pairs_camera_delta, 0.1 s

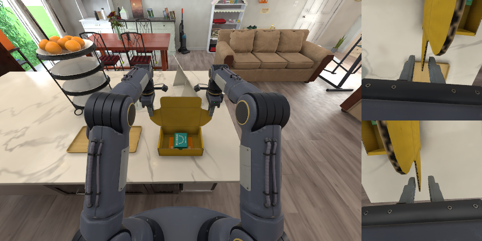R 162 -46 726, -1 72 70, -1 -70 72, 24. L -161 -46 726, 0 72 70, 0 70 -72, 24. Base. Head 0 46. Camera 682, 0 -70 -72

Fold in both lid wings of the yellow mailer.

R: position x=+0 y=+0 z=-1 | L: position x=+0 y=+1 z=-1 | base forward=+0 left=+0 turn_left=+0.0 | head pan=-0.1 tilt=+0.0
